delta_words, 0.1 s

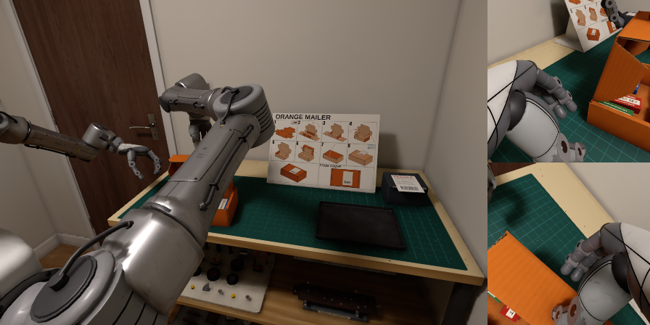R -176 353 887, -1 96 -27, 2 27 96, 42, tips 14 21 134, 25 80 136, 7 80 136, -11 80 131. L -390 441 940, 38 82 -43, -80 4 -60, 42, tips 14 -22 134, 25 -80 136, 6 -79 135, -11 -80 132. Base. Camera 1419, -3 41 91, 100 7 0

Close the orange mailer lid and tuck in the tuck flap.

R left 1 down 23 near 5 close 1t500501501 L right 0 close 1t500500500m500500501 B500500500
